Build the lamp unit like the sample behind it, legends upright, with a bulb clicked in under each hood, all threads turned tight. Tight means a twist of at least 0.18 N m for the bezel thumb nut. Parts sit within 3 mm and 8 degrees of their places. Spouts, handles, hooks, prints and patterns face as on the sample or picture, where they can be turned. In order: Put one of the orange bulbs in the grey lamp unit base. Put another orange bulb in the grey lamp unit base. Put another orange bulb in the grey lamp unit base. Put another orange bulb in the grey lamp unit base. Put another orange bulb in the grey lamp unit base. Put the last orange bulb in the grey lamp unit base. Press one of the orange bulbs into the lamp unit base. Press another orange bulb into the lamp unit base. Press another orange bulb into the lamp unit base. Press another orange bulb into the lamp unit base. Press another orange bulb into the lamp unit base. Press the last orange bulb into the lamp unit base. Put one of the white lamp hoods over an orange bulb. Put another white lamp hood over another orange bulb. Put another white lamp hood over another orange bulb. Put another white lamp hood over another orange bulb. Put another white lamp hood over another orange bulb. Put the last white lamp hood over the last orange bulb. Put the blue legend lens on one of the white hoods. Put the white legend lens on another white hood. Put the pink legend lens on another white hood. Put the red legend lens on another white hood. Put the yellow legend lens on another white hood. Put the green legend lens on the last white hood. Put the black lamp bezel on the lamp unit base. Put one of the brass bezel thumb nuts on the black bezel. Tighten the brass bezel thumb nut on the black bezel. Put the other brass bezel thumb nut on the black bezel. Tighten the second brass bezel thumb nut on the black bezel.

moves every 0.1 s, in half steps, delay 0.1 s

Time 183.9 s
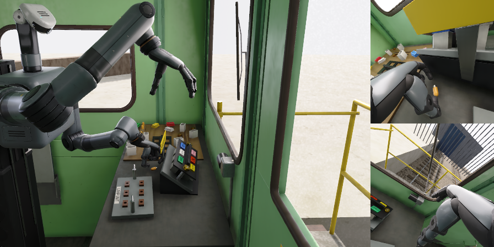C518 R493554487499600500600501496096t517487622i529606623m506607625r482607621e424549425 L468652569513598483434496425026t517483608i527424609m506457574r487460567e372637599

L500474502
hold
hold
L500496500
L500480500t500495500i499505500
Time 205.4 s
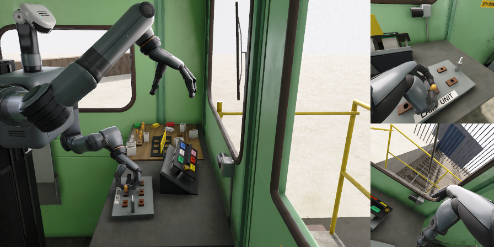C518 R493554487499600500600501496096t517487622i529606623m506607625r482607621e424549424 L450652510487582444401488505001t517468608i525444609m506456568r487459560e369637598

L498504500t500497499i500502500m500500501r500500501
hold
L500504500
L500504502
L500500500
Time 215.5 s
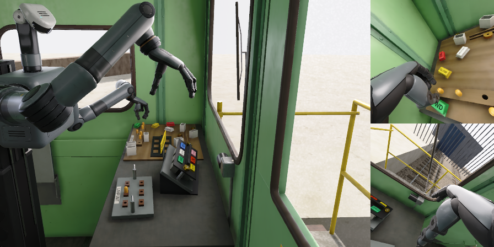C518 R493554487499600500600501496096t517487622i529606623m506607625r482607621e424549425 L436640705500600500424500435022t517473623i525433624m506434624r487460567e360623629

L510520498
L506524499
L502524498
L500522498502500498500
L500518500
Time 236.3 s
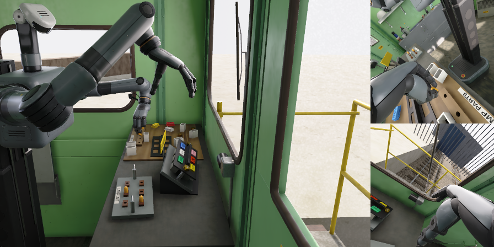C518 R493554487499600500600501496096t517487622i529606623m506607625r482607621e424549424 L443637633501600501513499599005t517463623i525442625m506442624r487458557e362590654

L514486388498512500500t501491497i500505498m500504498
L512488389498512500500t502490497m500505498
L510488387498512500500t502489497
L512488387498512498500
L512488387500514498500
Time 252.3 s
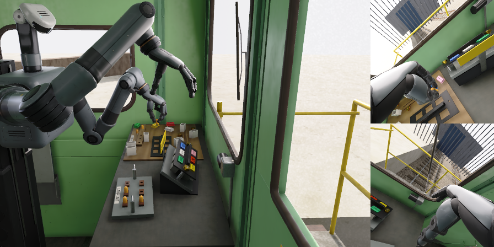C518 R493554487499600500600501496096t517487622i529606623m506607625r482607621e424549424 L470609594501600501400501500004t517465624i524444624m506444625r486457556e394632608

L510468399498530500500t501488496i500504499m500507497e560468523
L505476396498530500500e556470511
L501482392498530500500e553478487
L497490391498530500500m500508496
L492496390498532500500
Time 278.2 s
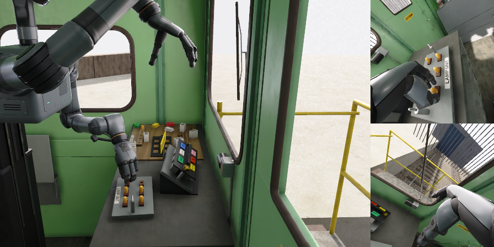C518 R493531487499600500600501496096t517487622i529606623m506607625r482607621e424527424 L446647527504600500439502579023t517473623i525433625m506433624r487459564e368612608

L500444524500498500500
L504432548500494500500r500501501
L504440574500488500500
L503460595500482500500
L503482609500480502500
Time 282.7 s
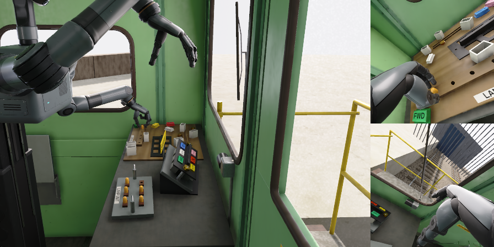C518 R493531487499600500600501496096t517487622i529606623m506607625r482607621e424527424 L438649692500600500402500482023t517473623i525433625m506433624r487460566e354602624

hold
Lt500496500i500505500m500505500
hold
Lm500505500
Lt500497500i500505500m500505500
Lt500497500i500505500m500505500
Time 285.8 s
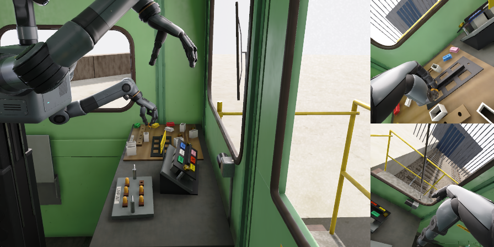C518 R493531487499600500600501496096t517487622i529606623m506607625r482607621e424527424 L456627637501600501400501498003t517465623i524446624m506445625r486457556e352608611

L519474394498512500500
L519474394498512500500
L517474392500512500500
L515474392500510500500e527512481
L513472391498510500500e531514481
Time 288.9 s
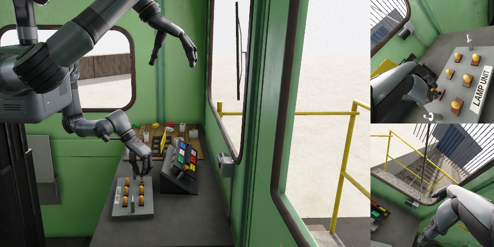C518 R493531487499600500600501496096t517487622i529606623m506607625r482607621e424527424 L460644529501600501407501538004t517466623i524445624m506444625r486457556e373615598

L500506498503500495500
L500508498501500496500
L500508498
L500510500
L500510500
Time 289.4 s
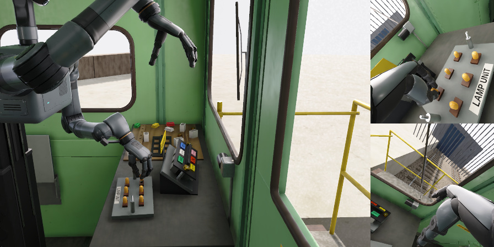C518 R493531487499600500600501496096t517487622i529606623m506607625r482607621e424527424 L460646529504600502407503538004t517466623i524445624m506444625r486457556e373615598

L500510500
L500510500
L500500500t500492497m500506497
Lt500491497i500503499
hold
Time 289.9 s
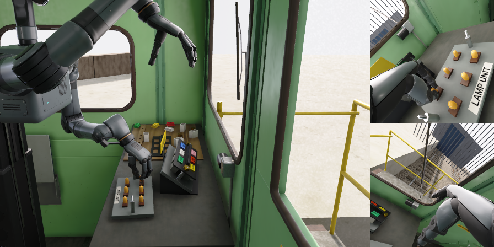C518 R493531487500600500600500496096t517487622i529606623m506607625r482607621e424527424 L460646528504600502407503538004t517466623i524445624m506444625r486457556e372615598

hold
hold
hold
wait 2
L500502502
hold
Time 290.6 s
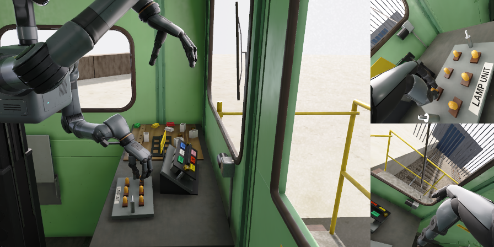C518 R493531487499600500600501496096t517487622i529606623m506607625r482607621e424527424 L460647528504600502407503538004t517466623i524445624m506445625r486457556e372615598

Lt500490497
Li500504499m500507497
L500504502
Lt500489497
L498502500
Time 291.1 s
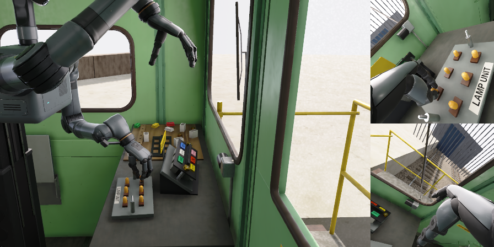C518 R493531487499600500600501496096t517487622i529606623m506607625r482607621e424527424 L460647529504600502407503538004t517466623i524446624m506445625r486457556e372615598

hold
L498502500
L498502498
hold
L500502498
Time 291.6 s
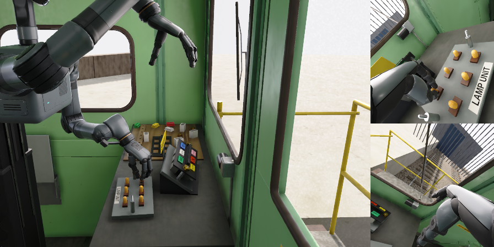C518 R493531487499600500600501496096t517487622i529606623m506607625r482607621e424527424 L460647529504600502407503538004t517465623i524445625m506444625r486457556e372615598

L504500497
hold
L504502501t500490497
Lt500493498i500502499m500506497
L503502504t500492498i500503499
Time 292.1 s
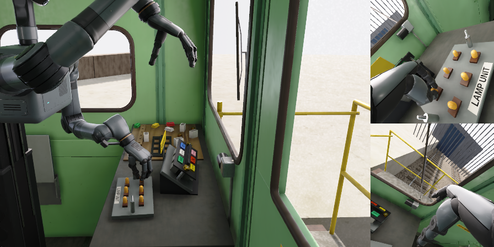C518 R493531487499600500600501496096t517487622i529606623m506607625r482607621e424527424 L460647528504600502407503538004t517465623i524445625m506444625r486457556e372615598

L501502504t500491497m500507496
hold
L496504503i500503499
Lt501491497
L496502499i500504498
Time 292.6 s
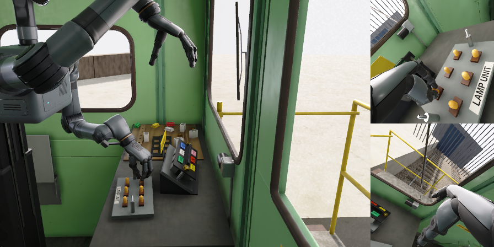C518 R493531487499600500600501496096t517487622i529606623m506607625r482607621e424527424 L460647529504600502407503538002t516464623i524445624m506446624r486457556e372615598

L496502499
L495502497
L497502496i500504499
L499502496
L501502496
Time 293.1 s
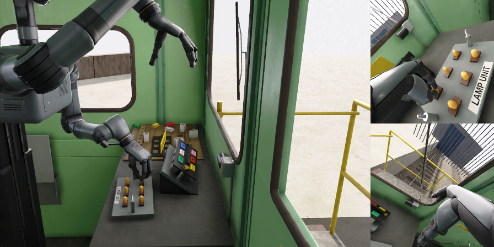C518 R493531487499600500600501496096t517487622i529606623m506607625r482607621e424527424 L460647529504600502407503538002t517464623i524445624m506445624r486457556e372615598

L503502495
L504502499
hold
L503502504
L500502502
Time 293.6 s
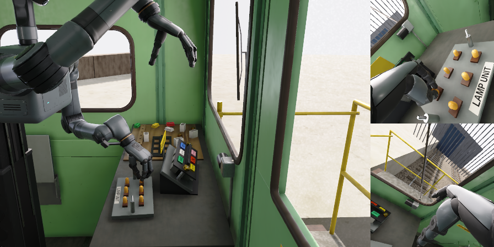C518 R493531487500600500600500496096t517487622i529606623m506607625r482607621e424527424 L461647529504600502407503538002t516464623i524446624m506446624r486457556e373615598

L498502500
hold
L498502498
hold
hold
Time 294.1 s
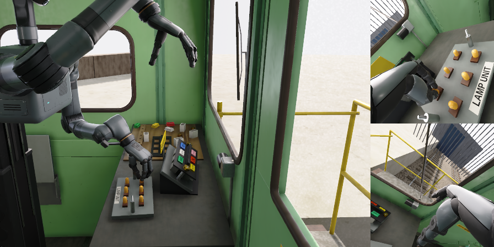C518 R493531487499600500600501496096t517487622i529606623m506607625r482607621e424527424 L460647529504600502407503538002t517464623i524446624m506446624r486457556e372615598

L500500500
L500498500
L498496500
L498494500
L498496500500500498500
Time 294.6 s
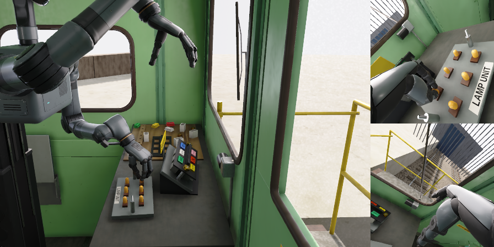C518 R493531487499600500600501496096t517487622i529606623m506607625r482607621e424527424 L460647529504600502407503538002t517464623i524446624m506446624r486457556e372615598

L498500500499500496500
L496500501499500494500
hold
hold
L500502500
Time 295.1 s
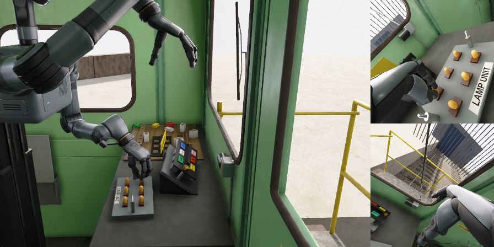C518 R493531487499600500600501496096t517487622i529606623m506607625r482607621e424527424 L460646529507600502408506538002t517464623i524446624m506446624r486457556e371615599

L500506500
L500508500
L498506500
L498506500
hold
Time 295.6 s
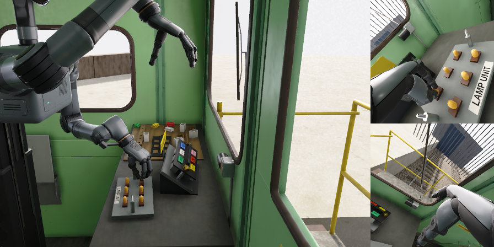C518 R493531487499600500600501496096t517487622i529606623m506607625r482607621e424527424 L460647529508600501408506538002t517464623i524446624m506446624r486457556e371615599

L500500500
hold
hold
hold
hold
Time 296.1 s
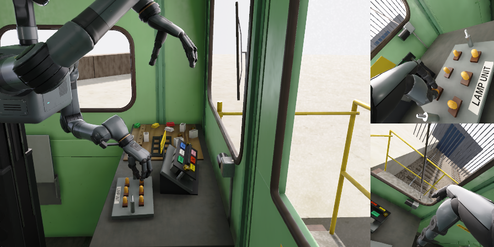C518 R493531487499600500600501496096t517487622i529606623m506607625r482607621e424527424 L460647529507600502408506538002t517464623i524446624m506446624r486457556e371615599

hold
Lt501492498m500505498
Lt501497499i500501499m500502499
Lt500501500i500499500m500499500
Lt500501500i500499500
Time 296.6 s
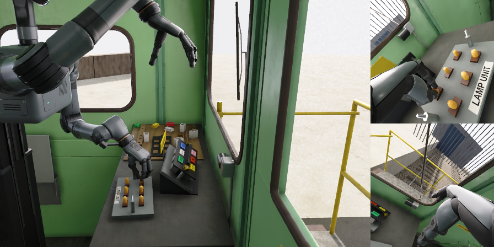C518 R493531487499600500600501496096t517487622i529606623m506607625r482607621e424527424 L460647529507600502408506538002t517464623i524445624m506445624r486457556e371615599

Lt500502500i500498500m500498500
Lt500502500i500498500m500497500
Lt500505500i501495500m500494500
Lt500508500i501489500m500489500r500501505
Li501491500m500491500r500503506
Lt500503501m500495501r500502507
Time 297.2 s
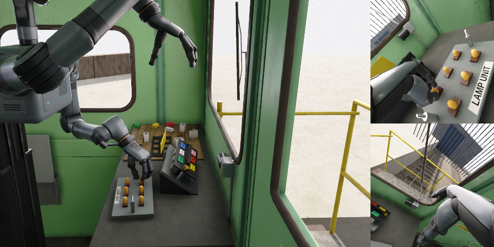C518 R493531487499600500600501496096t517487622i529606623m506607625r482607621e424527424 L460647529507600502408506538014t517470623i525439624m506439624r487458557e371615599

Lr500501505
L500488500r500500504
L500474500r500500503
L498460500
L498452500
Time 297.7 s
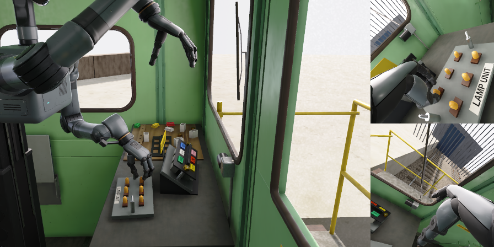C518 R493531487499600500600501496096t517487622i529606623m506607625r482607621e424527424 L460645529507600501408506538023t517473624i525434624m506434625r487460566e371615598

L500454500
L502462500
L500478500
L500492500
hold
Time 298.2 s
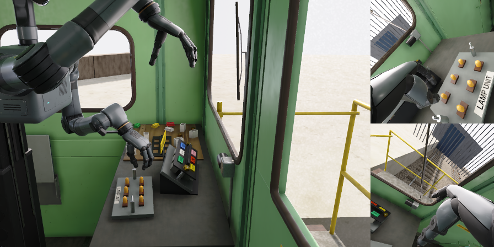C518 R493531487499600500600501496096t517487622i529606623m506607625r482607621e424527424 L460635529507600502408506538023t517473624i525433624m506434625r487460567e373615597

hold
hold
Lt509496500i501491501m500497501
Lt535480494i503473500m500483504r500500513
Lt550462481i505447490m500450500r499482542
Lt542446465i506440478m500431488r495435550
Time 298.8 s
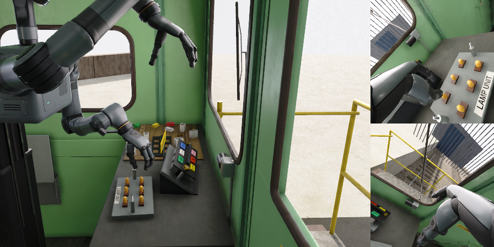C518 R493531487499600500600501496096t517487622i529606623m506607625r482607621e424527424 L460634529507600502408506538030t549457620i528407625m506415629r487460582e373615597

Lt510441456i505451473m500439479r492404523
Lt491457466i503477483m500465480r492412489
Lt491481485i501492492m500486488r496460484
Lt494496498i499504505m500496496r499489492
Lt498511508i496531522m500525514r501509505
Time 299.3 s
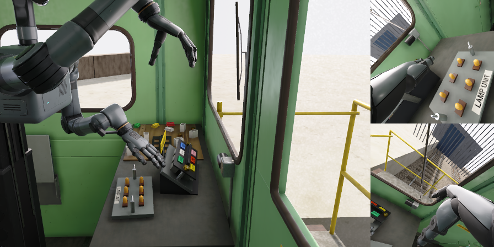C518 R493531487500600500600500496096t517487622i529606623m506607625r482607621e424527424 L459635529506600502407505537026t563400576i533361600m506353608r480369609e373615597

Lt490524512i493563528m500578511r505550510
Lt479538510i492583518m500598475r507584483
Lt467546499i494558503m500573453r506576455
Lt471535494m500530457r503542452
Lt483518495
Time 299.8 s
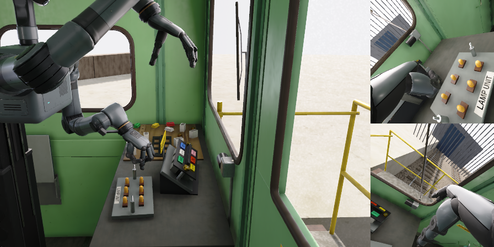C518 R493531487499600500600501496096t517487622i529606623m506607625r482607621e424527424 L460634529507600502408506538000t537442587i524449625m506454585r487456586e373615597

Lt489508495i500498501m500501495
Lt490505496i501490504r500500495
L501504504495500497500t491505496i501490504
L499508506490500489500t491506497
L497510509487500484500t492505495i501487505
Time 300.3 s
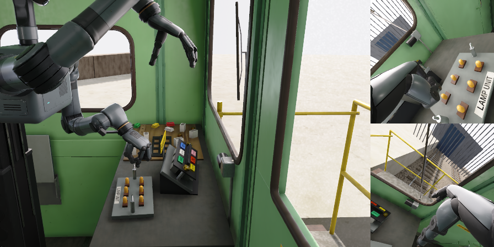C518 R493531487499600500600501496096t517487622i529606623m506607625r482607621e424527424 L460635529509600499408509537000t535452586i523463619m506456575r487460568e372615597

L498512511483500481500t493505496
L500514510480500479500t493505495i501485506
L499516508480500479500t494506496i501484506
L499518506487500484500
L499520504492502491500t494507496i501483507
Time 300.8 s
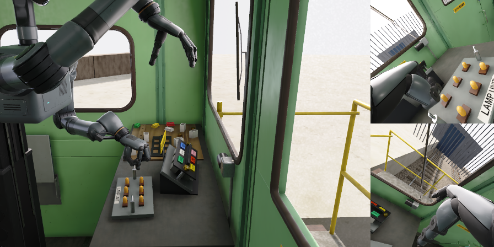C518 R493531487499600500600501496096t517487622i529606623m506607625r482607621e424527424 L460639531527595483412532534000t535453585i522465618m506456575r487460567e359612605

L498516502t495507496
Lt495508495i502482507
Lt495508496
hold
Lt495506495
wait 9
L502510500500498500500
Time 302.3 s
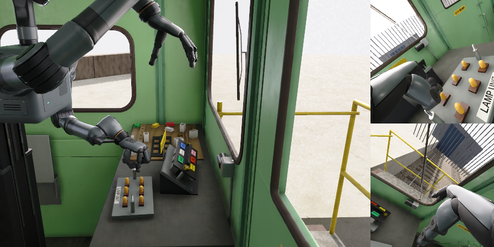C518 R493531487499600500600501496096t517487622i529606623m506607625r482607621e424527424 L460641531528594482412533535000t536456585i522465618m506456575r487460567e358611606

L502520500
L502520500500498500500
L502512500
L500512500
L500514500
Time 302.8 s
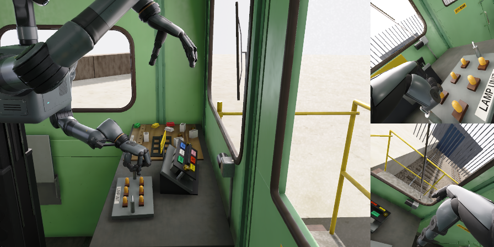C518 R493531487499600500600501496096t517487622i529606623m506607625r482607621e424527424 L461644531529594482412533534000t536456585i522465618m506456575r487460567e357612604

L500514502
L500514502
L500516500
L500516500
Li502481508
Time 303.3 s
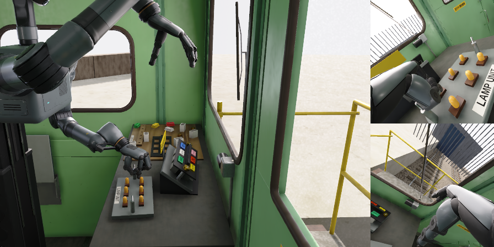C518 R493531487499600500600501496096t517487622i529606623m506607625r482607621e424527424 L461648531529594482412533534000t536456585i522465618m506456575r487460567e356612603

Li502479508
L502500500i502481508
Li502482508
Li502480508
Li502480509
